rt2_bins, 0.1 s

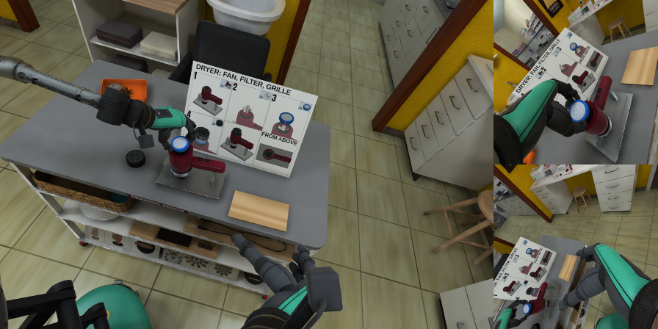R 483 -146 380, 25 83 -50, 78 -48 -39, 96, tips 15 -12 123, 21 106 124, 4 106 125, -13 107 122, -28 104 102. L 512 264 182, 18 2 -98, -98 -6 -18, 44, tips 15 -16 125, 24 -75 125, 6 -76 125, -10 -43 56, -22 -42 51. Base. Camera 322 -208 760, 44 44 -79, 83 -53 16

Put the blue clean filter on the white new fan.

0 128 128 128 128 128 128 0 128 128 128 128 128 128 128 128 128 128 128 128 128 128 128 128 128 127 128 136 128 176 128 128 128 128 128 128 128 128 128 128 128 128 128 128 128 128 128 128
